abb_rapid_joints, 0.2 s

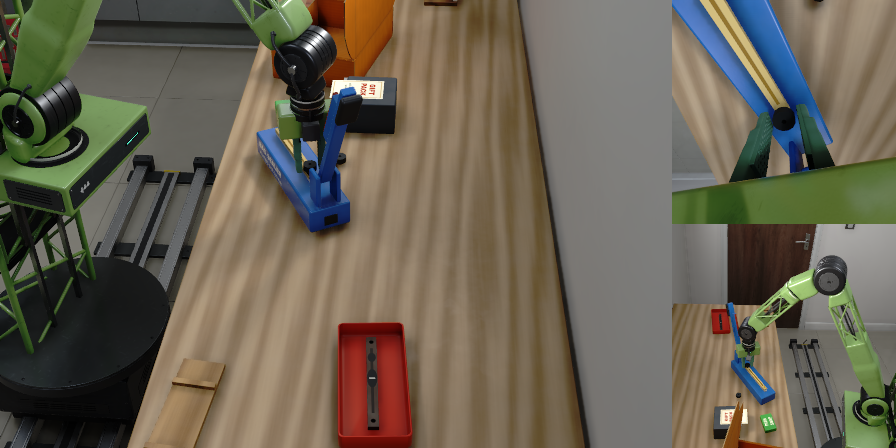R joints 5 26 117 0 37 -124, 715 -53 76, 0 0 -100, 87 48 0, 32. Torso joints 541. Base. Camera 1272 -1378 1088, -28 73 -62, 94 35 -2
MoveAbsJ [4.7,26.1,117.3,0.2,36.7,-123.9], vmax, fine, tool0;
g_MoveTo 31.9;
Set_torso [540.7];
Set_base [0.0,0.0,0.0];

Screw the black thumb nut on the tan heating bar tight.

MoveAbsJ [4.7,26.1,117.3,0.2,36.7,-123.8], vmax, fine, tool0;
g_MoveTo 17.5;
Set_base [0.1,-0.2,0.0];
